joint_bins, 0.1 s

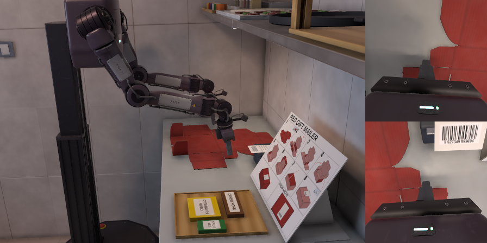R joints 24 -3 -11 55 -2 -69 10, 593 -141 41, 17 1 -99, 5 -100 0, 0. L joints 18 -1 7 63 6 -70 -10, 575 266 41, 18 0 -98, 5 -100 0, 0. Torso joints 903. Base. Camera 347 -1557 680, 3 94 -33, 100 -4 -3

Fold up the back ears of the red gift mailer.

128 128 128 127 128 128 128 0 129 128 128 127 128 128 128 0 128 128 128 128
